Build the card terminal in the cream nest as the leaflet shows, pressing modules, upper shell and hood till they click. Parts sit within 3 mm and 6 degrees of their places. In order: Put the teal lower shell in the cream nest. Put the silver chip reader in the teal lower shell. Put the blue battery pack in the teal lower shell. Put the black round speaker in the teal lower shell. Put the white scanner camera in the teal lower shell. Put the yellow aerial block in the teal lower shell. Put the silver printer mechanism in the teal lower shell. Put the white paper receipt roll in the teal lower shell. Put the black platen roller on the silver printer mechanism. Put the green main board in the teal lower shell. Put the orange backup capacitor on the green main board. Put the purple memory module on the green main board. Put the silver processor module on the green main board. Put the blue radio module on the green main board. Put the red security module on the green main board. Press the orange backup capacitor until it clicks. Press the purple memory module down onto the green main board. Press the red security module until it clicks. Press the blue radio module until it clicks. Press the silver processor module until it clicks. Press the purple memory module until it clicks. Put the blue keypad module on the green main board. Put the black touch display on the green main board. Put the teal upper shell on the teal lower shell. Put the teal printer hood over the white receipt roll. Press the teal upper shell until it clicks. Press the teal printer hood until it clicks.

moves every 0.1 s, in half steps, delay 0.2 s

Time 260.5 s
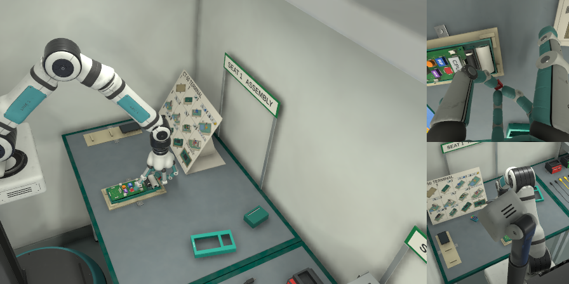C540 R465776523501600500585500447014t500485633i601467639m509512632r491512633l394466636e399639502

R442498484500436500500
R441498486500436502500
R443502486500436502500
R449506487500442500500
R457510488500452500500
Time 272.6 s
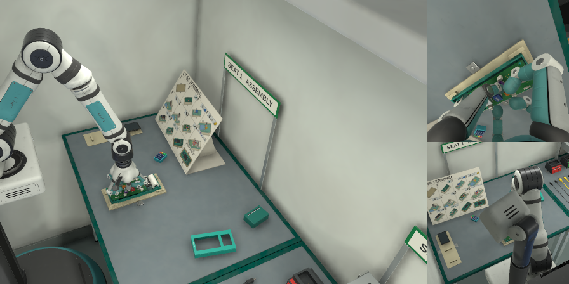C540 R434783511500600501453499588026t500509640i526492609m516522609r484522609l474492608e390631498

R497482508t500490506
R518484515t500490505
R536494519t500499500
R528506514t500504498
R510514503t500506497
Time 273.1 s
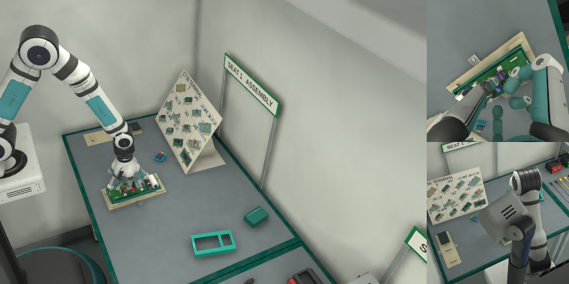C540 R435780514500600500453500588023t500495649i526492609m516522609r484522609l474492608e387629499

R501518496
R499522492
R499528496
R496532499t500498502
R494532503t500495504
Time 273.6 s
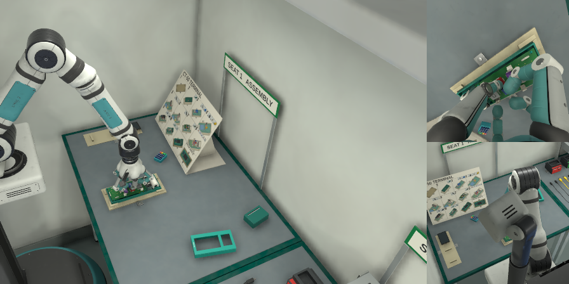C540 R440783515500600500453500588023t500504644i526492609m516522609r484522609l474492608e391632500

Rt500492505
R491518509t500492505
R491504509t500491506
R491490509t500490506
R489482511t500490505
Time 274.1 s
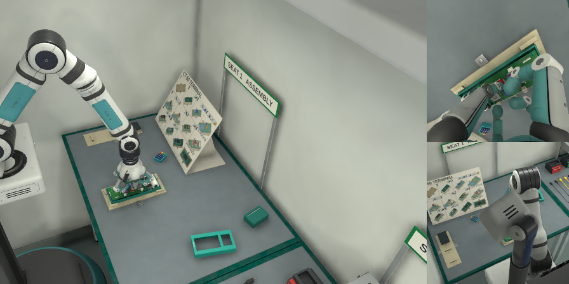C540 R440783515500600500453500588023t500505644i526492609m516522609r484522609l474492608e392632500

R483484522t500494503
R479494534t500501499
R485506524t500505498
R495514505
R501518496t500502499
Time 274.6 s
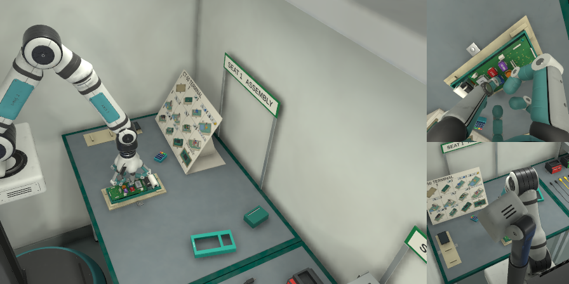C540 R436780521500600500453500588022t500497648i526492609m516522609r484522609l474492608e388630502

R501522494t500499500
R499528496t500499500
R498532498t500496502
R496532501t500493504
Rt500492505
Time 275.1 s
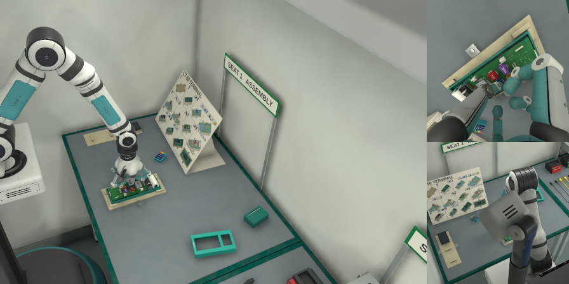C540 R437783520500600500453500588024t500507642i526492609m516522609r484522609l474492608e390632503

R493516507t500490506
R493502509t500488507
R493488509t500489507
R499480506t500491506
R528484504t500493504
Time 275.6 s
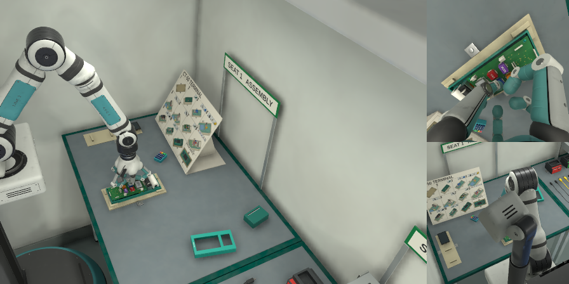C540 R437783520500600500453500588022t500504643i526492609m516522609r484522609l474492608e390632503

R552494505t500501499
R540506503t500505498
R516514498
R503518494t500503499
R499522494
